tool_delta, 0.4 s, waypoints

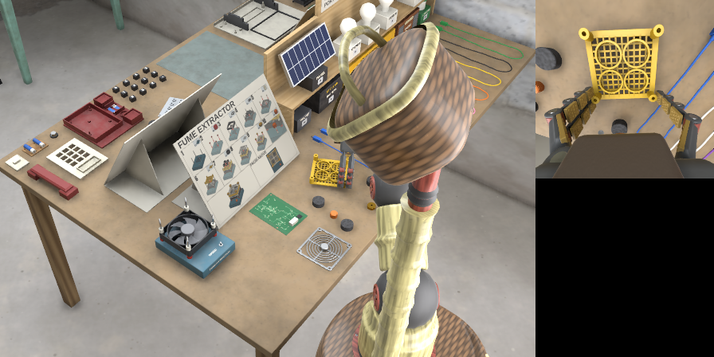R 249 1499 1550, 0 100 0, 16 0 99, 116. Base. Camera 2323, 0 70 71, 100 0 0

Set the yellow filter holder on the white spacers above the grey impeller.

R559442433500500509489 B500500500
